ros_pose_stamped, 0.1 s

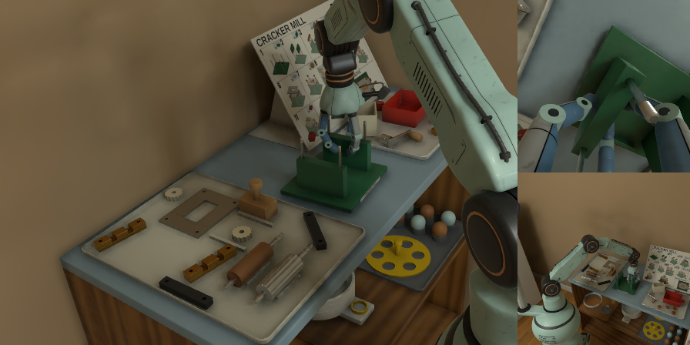R 263 -537 70, -6 -1 -100, 33 94 -3, 25, tips 0 -16 150, 19 14 148, -17 14 147. Base. Camera 113 622 713, 25 -82 -52, -97 -24 -9
pose: {position: {x: 0.2626, y: -0.5367, z: 0.0697}, orientation: {x: -0.168, y: -0.985, z: 0.009, w: 0.030}}
gripper: {position: 0.0252}
thumb: {thumb_x: 0.0000, thumb_y: -0.0160, thumb_z: 0.1498}
index: {index_x: 0.0185, index_y: 0.0143, index_z: 0.1479}
middle: {middle_x: -0.0172, middle_y: 0.0145, middle_z: 0.1475}
base: {forward: 0.0000, left: 0.0000, turn_left: 0.000}

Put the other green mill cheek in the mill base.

pose: {position: {x: 0.2628, y: -0.5369, z: 0.0691}, orientation: {x: -0.168, y: -0.985, z: 0.008, w: 0.031}}
gripper: {position: 0.0097}
thumb: {thumb_x: 0.0000, thumb_y: 0.0001, thumb_z: 0.1377}
index: {index_x: 0.0179, index_y: 0.0042, index_z: 0.1438}
middle: {middle_x: -0.0216, middle_y: 0.0049, middle_z: 0.1444}
base: {forward: -0.0003, left: -0.0001, turn_left: 0.000}
